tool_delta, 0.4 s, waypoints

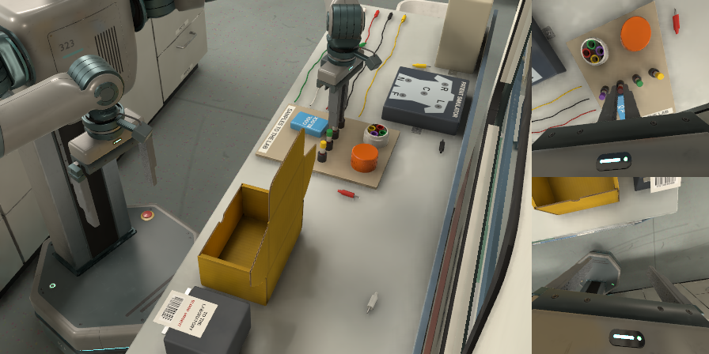R -269 799 791, 0 100 0, -65 0 -76, 128. L 167 888 1147, 0 100 0, -59 0 -81, 13. Base. Camera 956, 0 69 73, 100 0 0

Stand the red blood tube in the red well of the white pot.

R500500500500500500500 L506496451500500500497
